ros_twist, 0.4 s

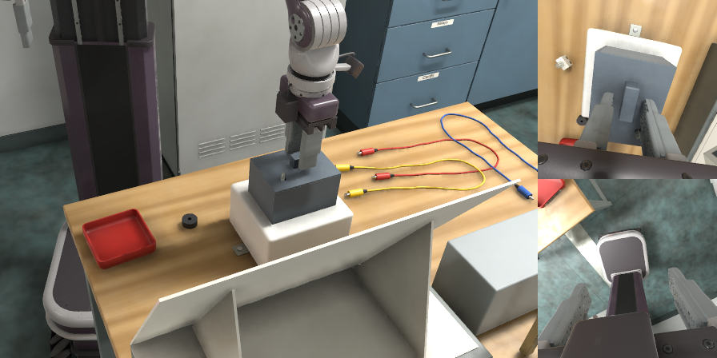R 349 -85 291, -1 0 -100, 0 -100 0, 94. L 510 404 183, 0 0 -100, 92 39 0, 34. Camera 1278 253 777, -76 10 -64, 8 99 7

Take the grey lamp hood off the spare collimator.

right_twist: {linear: {x: 0.000, y: 0.000, z: 0.000}, angular: {x: 0.00, y: 0.00, z: 0.00}}
right_gripper: {position: 0.094}
left_twist: {linear: {x: -0.001, y: 0.000, z: -0.021}, angular: {x: 0.00, y: 0.00, z: 0.00}}
left_gripper: {position: 0.034}
